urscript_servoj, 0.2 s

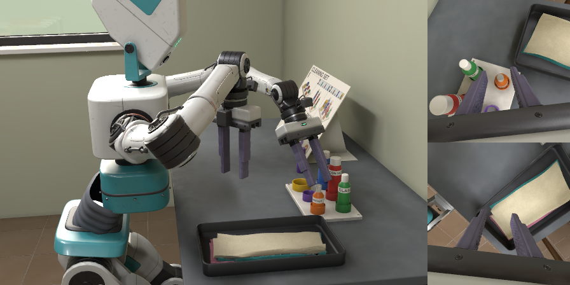R joints 136 71 -100 127 -57 107 20, 292 -288 182, 0 0 -100, 64 -77 0, 48. L joints 103 -3 -97 68 -80 53 7, 534 -207 107, 25 -52 -82, -90 -43 0, 46. Torso joints 214. Base. Camera 105 -1471 654, 11 94 -32, 99 -12 -2
servoj([2.3727, 1.2332, -1.7474, 2.2253, -0.9967, 1.8611, 0.3563]) # right
rq_move(160) # right
servoj([1.7900, -0.0575, -1.6850, 1.1889, -1.3957, 0.9284, 0.1247]) # left
rq_move(164) # left
set_torso([0.214])
set_base([0.000, 0.000, 0.0000])

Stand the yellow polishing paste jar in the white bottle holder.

servoj([2.3728, 1.2315, -1.7472, 2.2252, -0.9962, 1.8608, 0.3576]) # right
servoj([1.8443, 0.0372, -1.6771, 1.2876, -1.3766, 0.9776, 0.2100]) # left
rq_move(154) # left
set_base([0.000, 0.000, -0.0002])
